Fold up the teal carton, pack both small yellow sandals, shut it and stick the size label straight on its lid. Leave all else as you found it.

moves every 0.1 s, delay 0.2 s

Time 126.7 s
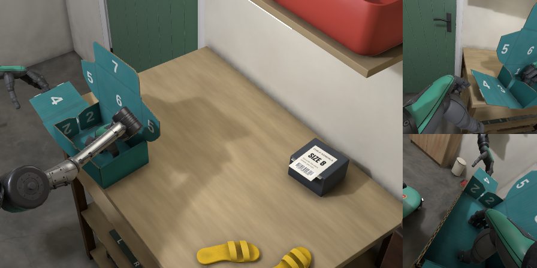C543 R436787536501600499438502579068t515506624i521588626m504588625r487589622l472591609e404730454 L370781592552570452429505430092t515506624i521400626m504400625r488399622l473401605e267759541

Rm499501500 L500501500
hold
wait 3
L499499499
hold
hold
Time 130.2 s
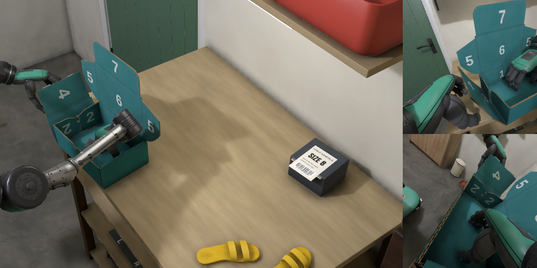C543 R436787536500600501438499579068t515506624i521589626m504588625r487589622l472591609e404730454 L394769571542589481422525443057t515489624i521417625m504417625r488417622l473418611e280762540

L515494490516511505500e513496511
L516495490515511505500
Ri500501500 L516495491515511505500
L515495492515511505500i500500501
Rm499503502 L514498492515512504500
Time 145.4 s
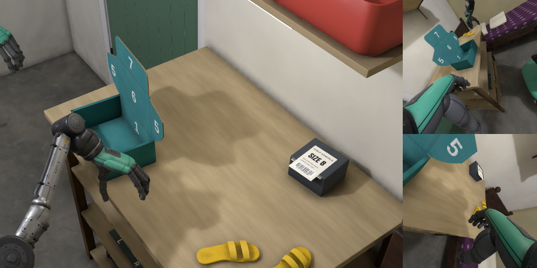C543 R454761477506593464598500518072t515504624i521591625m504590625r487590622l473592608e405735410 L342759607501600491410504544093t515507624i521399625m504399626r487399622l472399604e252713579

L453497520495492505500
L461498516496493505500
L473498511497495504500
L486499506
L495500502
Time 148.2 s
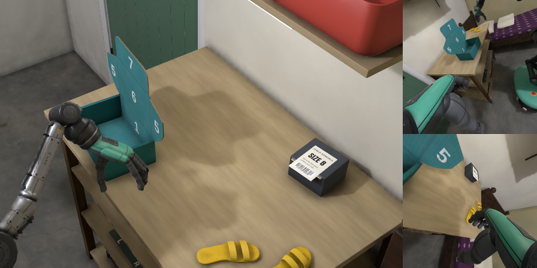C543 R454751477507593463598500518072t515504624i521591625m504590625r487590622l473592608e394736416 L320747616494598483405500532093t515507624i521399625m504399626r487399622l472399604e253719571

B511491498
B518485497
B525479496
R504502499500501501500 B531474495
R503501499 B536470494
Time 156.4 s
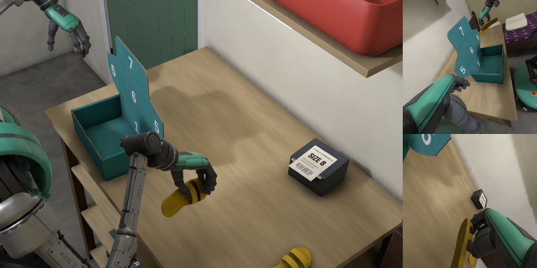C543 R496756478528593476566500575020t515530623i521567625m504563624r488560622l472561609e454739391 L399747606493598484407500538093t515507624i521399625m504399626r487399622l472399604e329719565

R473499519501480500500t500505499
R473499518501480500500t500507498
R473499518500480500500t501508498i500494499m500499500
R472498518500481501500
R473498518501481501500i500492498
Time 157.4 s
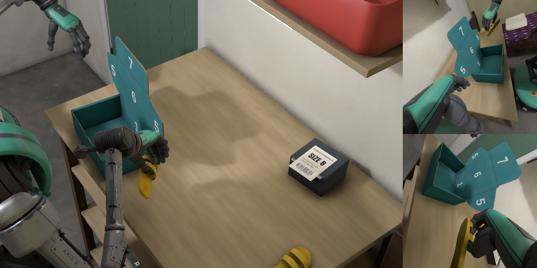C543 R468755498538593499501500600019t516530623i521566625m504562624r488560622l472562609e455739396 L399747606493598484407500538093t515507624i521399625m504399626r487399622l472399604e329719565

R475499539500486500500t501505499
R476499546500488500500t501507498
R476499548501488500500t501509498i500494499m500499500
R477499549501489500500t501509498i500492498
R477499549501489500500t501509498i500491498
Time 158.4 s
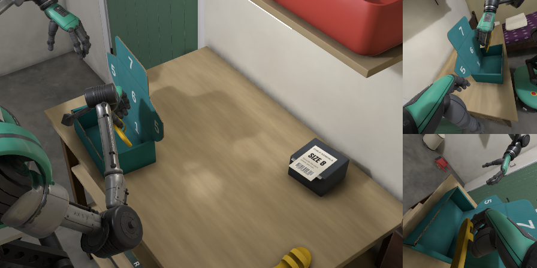C543 R443755542533593516456500590017t516532623i521567625m504561624r488559622l472562609e454737438 L399747606493598484407500538093t515507624i521399625m504399626r487399622l472399604e329719565

R496533532501497500500e508481521
R501542520e511483512
R502545509e508490505
R501541502e504496501
R501532499e502499500
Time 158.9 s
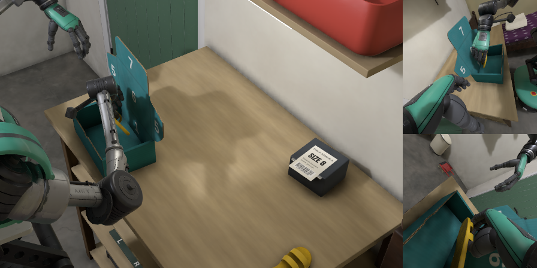C543 R439768559533593519449500586017t516532623i521566626m504561624r488559622l472561609e455730448 L399747606493598484407500538093t515507624i521399625m504399626r487399622l472399604e329719565

R501522499e502498501
R500514499e502497501
R500508500e502497501
R500506499
hold
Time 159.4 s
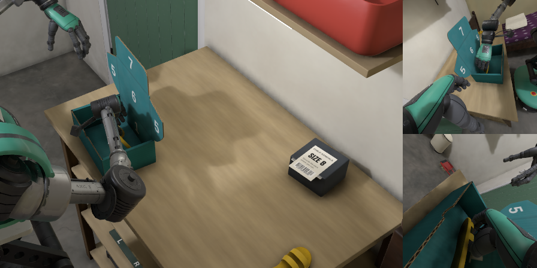C543 R440782560532592520450499586016t515532623i520565625m504561624r488559622l472561609e457728449 L399747606493598484407500538093t515507624i521399625m504399626r487399622l472399604e330719565

hold
R501500500499500498500
R501496499501500496500
R501496500504500491500
R502498500507500487500
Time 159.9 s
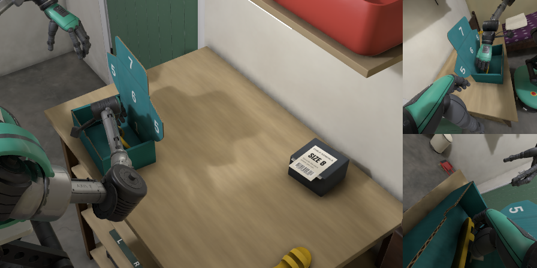C543 R440782560534592520450499586016t516532623i520564625m504561624r488559622l472561609e457728449 L399747606493598484407500538093t515507624i521399625m504399626r487399622l472399604e329719565

R501501500509500484500
R501502500510500484500
R501504501509500484500
R502505502509500485500
R501506501507500488500
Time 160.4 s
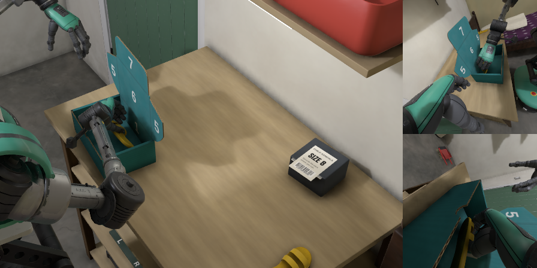C543 R442781560552580531450500587016t516532623i521564625m504561624r488559622l472561609e455732446 L399747606493598484407500538093t515507624i521399625m504399626r487399622l472399604e329719565

R501505500505500491500
R501503500t500509497i500492498m500501500
hold
hold
hold
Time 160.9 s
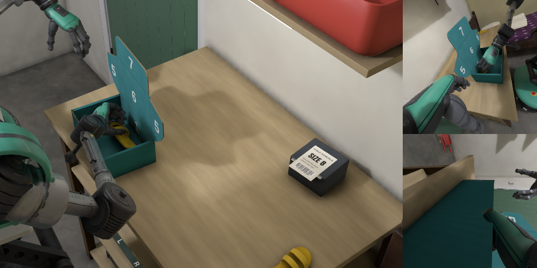C543 R443783561566565538450500587015t516532623i521564625m504561624r488559622l472561609e451737444 L399747606493598484407500538093t515507624i521399625m504399626r487399622l472399604e329719565

Rt500504499i500496499
R500501500t500500501i500500501
Rt500499500i500501500m500501500r500501500l500501500
Rt500499500i500501500m500502500r500502500l500502500
Rt500499499i500502499m500503500r500503500l500503500
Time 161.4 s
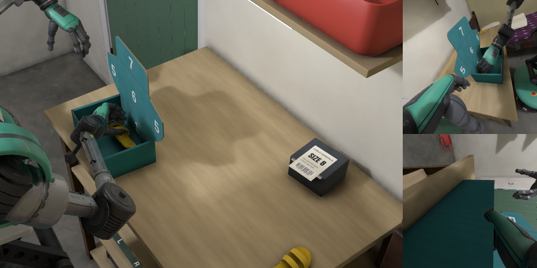C543 R443783561566565538450499587018t515531623i521566626m504561624r488559622l472561609e451737444 L399747606493598484407500538093t515507624i521399625m504399626r487399622l472399604e329719565

R500501500t500498500i500503500m500504500r500504500l500504500
Rt500489501i500510500m500513501r500512500l500513500
Rt500479502i500517500m500520501r500520500l500516500
Rt500471501i500523499m500520501l500521500
Rt500470498m500515500r500517500l501515500
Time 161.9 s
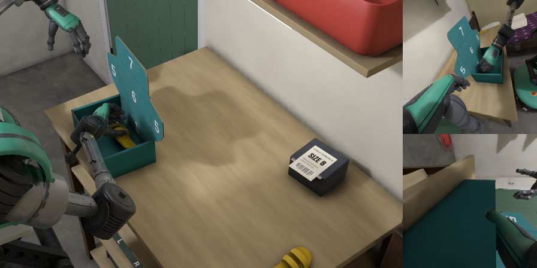C543 R443784561566565538450500587040t516521624i521576625m503576625r487573622l472574609e451737444 L399747606493598484407500538093t515507624i521399625m504399626r487399622l472399604e329719565

Rt500477497i500507500r500511500
Rt499498500i500500501l500503499
Rt499509502l499503499
Rt500511502
hold
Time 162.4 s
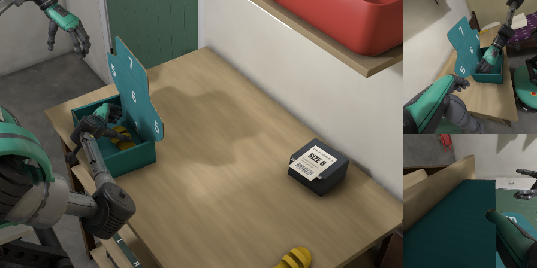C543 R443784561566565538450500587078t515497624i521591625m503590625r487590622l473591609e451737444 L399747606493598484407500538093t515507624i521399625m504399626r487399622l472399604e329719565

R499500499
Rt500501500
R499501499
hold
hold
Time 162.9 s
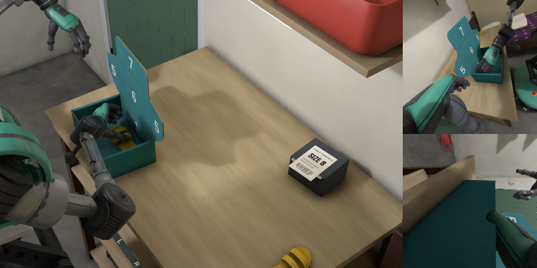C543 R443784561566565538450500587072t515503625i521590626m503590625r487590622l472592608e450737444 L399747606493598484407500538093t515507624i521399625m504399626r487399622l472399604e329719565

hold
R500500500
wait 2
R498495499499500502500
R497488498498500504500e509493502
R496479497495501508500
R494473496493501511500
R494467495492500514500
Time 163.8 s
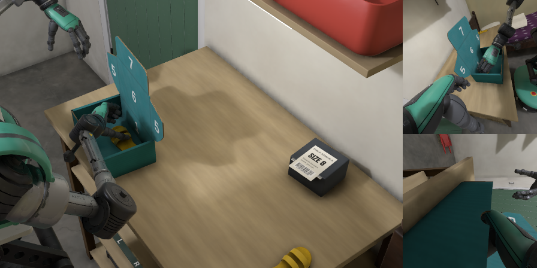C543 R442781561564568537450500587072t515503625i521590626m503590625r487590622l472592608e453734444 L399747606493598484407500538093t515507624i521399625m504399626r487399622l472399604e329719565

R495464493491500516500
R496463491491501516500
R498466488491502515500
R504474479493504512500
R512483469496507509500
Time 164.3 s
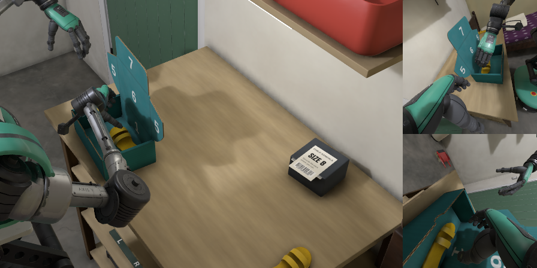C543 R438765556544586525451500587072t515503625i521590626m503590625r487590622l472592608e460727446 L399747606493598484407500538093t515507624i521399625m504399626r487399622l472399604e329719565

R519492459498510506500
R523496454498511504500
R524498452498512503500
R524499452498512503500e511500455
R524499452499512503500e510498453
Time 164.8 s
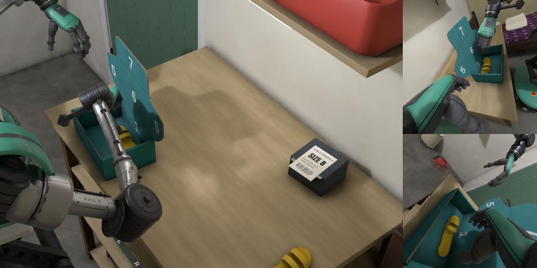C543 R445758537535593514464499593072t515503625i521590626m503590625r487590622l472592608e467729428 L399747606493598483407500538093t515507624i521399625m504399626r487399622l472399604e329719565

R525498452499512503500e507496453
R526500453498513503500e504495453
R528499455498513503500
R533500460499513502500
R539501465500513502500
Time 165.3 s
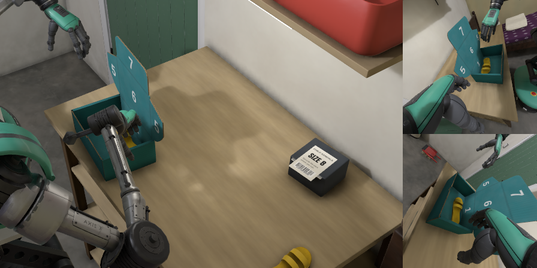C543 R457758513532595506485499599072t515503625i521590626m503590625r487590622l472592608e470726404 L399747606493598483407500538093t515507624i521399625m504399626r487399622l472399604e329719565

R544502470500513502500
R546501472500514502500
R547501473500514502500
R547501473501514502500
R547502473501514502500
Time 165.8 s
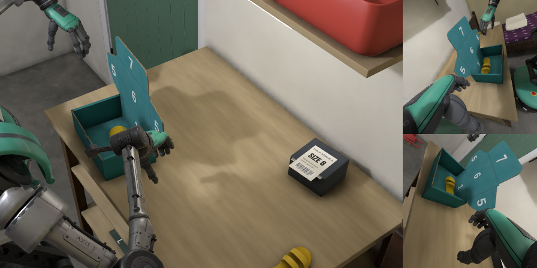C543 R476758497529596500506498600072t515503625i521590626m503590625r487590622l472592608e470721389 L399747606493598483407500538093t515507624i521399625m504399626r487399622l472399604e329719565

R547502473501514502500
R547501473501513502500
R547501473501513502500
R547502473500514502500
R547502473500514502500
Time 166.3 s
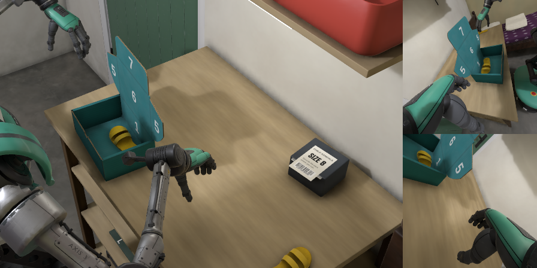C543 R499759483524597495530497595072t515503625i521590626m503590625r487590622l472592608e469714378 L399747606493598484407500538093t515507624i521399625m504399626r487399622l472399604e329719565

R547501473501513502500e502490495
R548501472501513502500
R547501472501514502500
R547501473500514502500
R547501473500514501500
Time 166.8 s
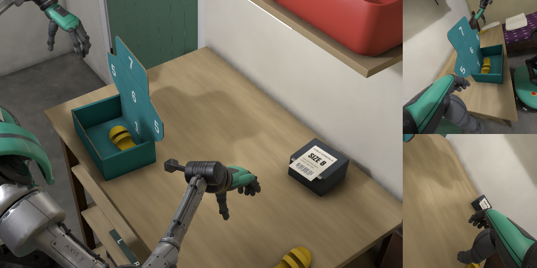C543 R526760467517598492554498584072t515503625i521590626m503590625r487590622l472592608e469709374 L399747606493598484407500538093t515507624i521399625m504399626r487399622l472399604e329719565

R547501473501514501500
R545502473501513502500
R543501475501512502500
R535500480500510501500
R524500486500507500500
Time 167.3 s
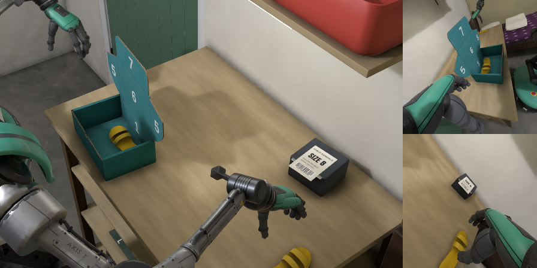C543 R550760453510599490573499569072t515503625i521590626m503590625r487590622l472592608e471710379 L399747606493598484407500538093t515507624i521399625m504399626r487399622l472399604e329719565

R512500493500504500500
hold
hold
R499500500
R499501500
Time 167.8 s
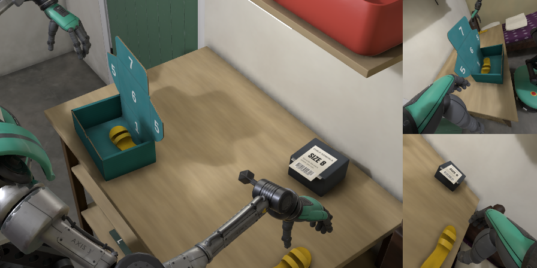C543 R558760448508599490579500562072t515503625i521590626m503590625r487590622l472592608e473710381 L399747606493598484407500538093t515507624i521399625m504399626r487399622l472399604e329719565

R499507500
R499515500
R499526500
R499534500499500499500
R498537500
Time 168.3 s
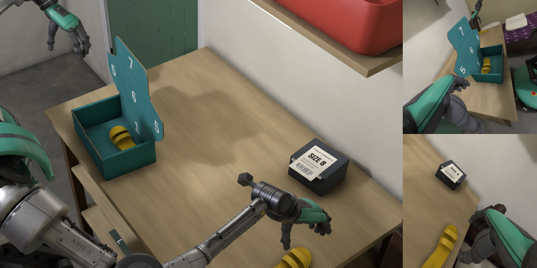C543 R558763448508599489579500562072t515503625i521590626m503590625r487590622l472592608e472711381 L399747606493598484407500538093t515507624i521399625m504399626r487399622l472399604e329719565

R499532500
R499526500e499506506
R499521499
R499515500
R500510500
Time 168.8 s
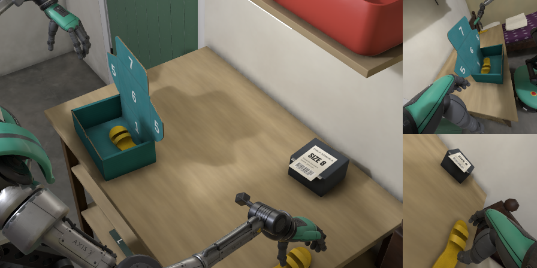C543 R558781448509599489579500562072t515503625i521590626m503590625r487590622l472592608e471716385 L399747606493598484407500538093t515507624i521399625m504399626r487399622l472399604e329719565

R500505499
hold
R500500500
hold
Rt500502500i500498500m501497500r500498500l500495501
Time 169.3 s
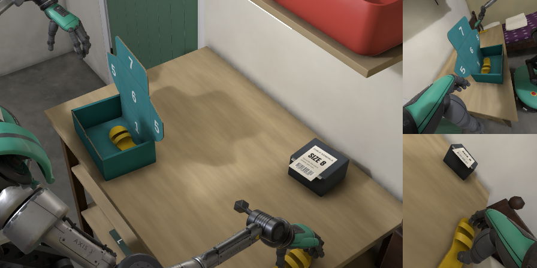C543 R558785448509599489579500562072t515503625i521590626m503590625r487590622l472592608e471717386 L399747606493598484407500538093t515507624i521399625m504399626r487399622l472399604e329719565

Rt500504500i500496500m501495500r500496500l500492501
Rt500504500i500496500m500495500r500496500l500493501
Rt500504500i500496500m500495500r500496500l500495500
Rt500504500i500496500m500495500r500496500l500495500
Rt500504500i500496500m500495500r500495500l500496500
Rt500504500i500495500m500495500r500495500l500495500
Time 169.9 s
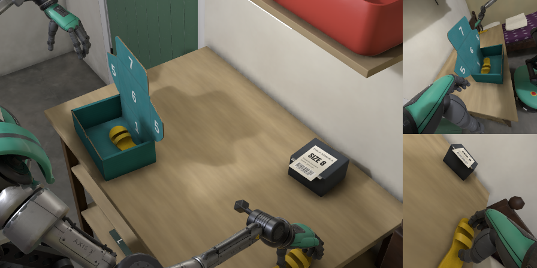C543 R558785448509599489579500562061t515508625i521585626m504584625r488585622l472583609e471717386 L399747606493598484407500538093t515507624i521399625m504399626r487399622l472399604e329719565

Rt500504500i500495500m500495500r500495500l500495500
Rt500504500i500495500m500495500r500495500l500495500
Rt500504500i500495500m500495500r500495500l500495500
Rt500504500i500495500m500495500r500494500l500495500
Rt500505500i500495500m500495500r500494500l500495500
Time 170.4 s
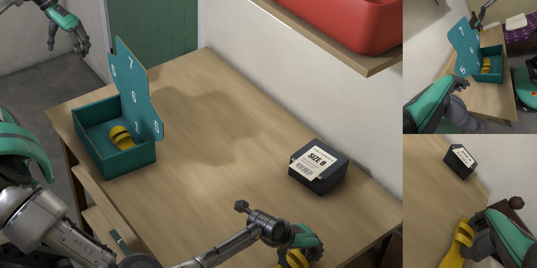C543 R558785448509599489579500562046t515515625i521577626m504575625r488576622l473574609e471717386 L399747606493598484407500538093t515507624i521399625m504399626r487399622l472399604e329719565

Rt499500500i500498500m500501500r500494500l500495500
Rt500505499i500498499m500500499l500501500
Rt500511498i500496499m500498499l500502500
Rt501515498i500494499m500496499
Rt501512498i500493499
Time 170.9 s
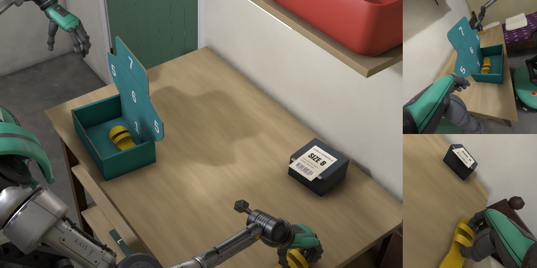C543 R558785448509599489579500562043t515517624i521575625m504574625r488569622l473571609e471717386 L399747606493598484407500538093t515507624i521399625m504399626r487399622l472399604e329719565

Rt501512498i500491499m500494499r500499500l500499500
Rm500493499l500498500
hold
Rm500494499
R500498500
R500494500 L503501501498498500500
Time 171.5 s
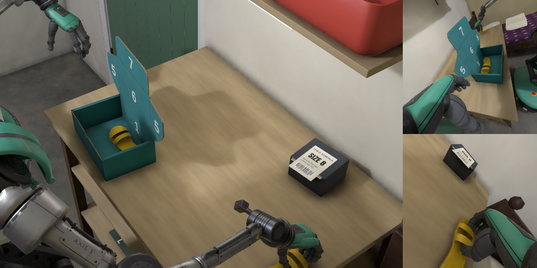C543 R558785448509599489579500562040t515518624i521574626m504573625r488568622l473569609e471717386 L399747606493598484407500538093t515507624i521399625m504399626r487399622l472399604e329719565

R500488500 L507501503495496500500
R501477501500501501500 L512502505491492500500
R501466501 L516503507488490499500
R501455501 L518505507486488499500
R499451501 L519505507486488499500
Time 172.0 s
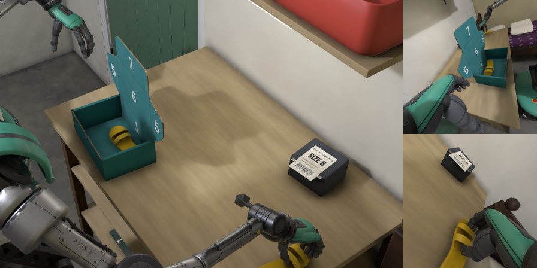C543 R558776448509599489579500561040t515518624i521574626m504573625r488568622l473569609e472715384 L404748607496596472404504528093t515507624i521399625m504399626r487399622l472399604e334719567

R491456505501497500500 L519505507486488500500
R481465509501494500500 L519505507487488499500
R468480516500490501500 L519505507487487499500
R458491521500488501500 L518505507486488499500
R451498523500486501500e494494486 L518505507486488500500
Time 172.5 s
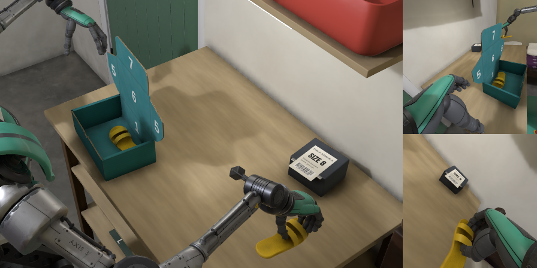C543 R551756452510599490574499567040t515518624i521574626m504573625r488568622l473569609e471708378 L414750610505586449401509505093t515507624i521399625m504399626r487399622l472399604e344721569

R450499524500486500500 L518506507486488500500
R450499524500485500500 L518506507487487500500
R450499524500485501500 L518505507487488499500
R450499524501485501500 L518505506487488499500
R450500524501485501500 L518506506486488499500
